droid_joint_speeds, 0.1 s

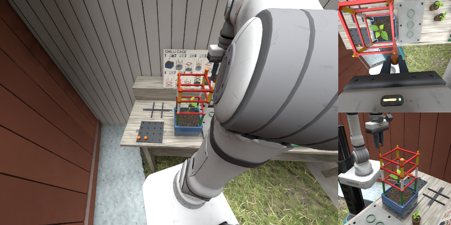R joints 35 -7 100 0 88 -16, 355 -205 474, -1 0 -100, -32 -95 0, 20. Torso joints 465. Base. Head -18 48. Camera -1 126 735, 64 -21 -74, -31 -95 0

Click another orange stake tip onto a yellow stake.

[0.00, 0.00, 0.21, 0.00, -0.20, 0.00, 1.00, 0.000, 0.000, 0.000, 0.00, 0.00, 0.00]
